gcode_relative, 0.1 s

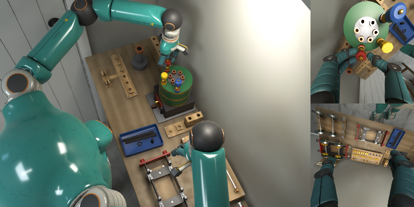R 294 -303 405, 1 -1 -100, 0 100 -1, 126, tips 0 -75 146, 12 74 147, -12 74 147. L 540 115 252, -1 1 -100, -95 -30 0, 22, tips 0 20 145, 12 -19 146, -12 -20 147. Base. Camera 30 -445 1277, 31 38 -87, 80 -61 2

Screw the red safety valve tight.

T2 G91 G1 X-0.3 Y-0.7 Z0.3 A0.1 B0.0 C12.8 S23.2
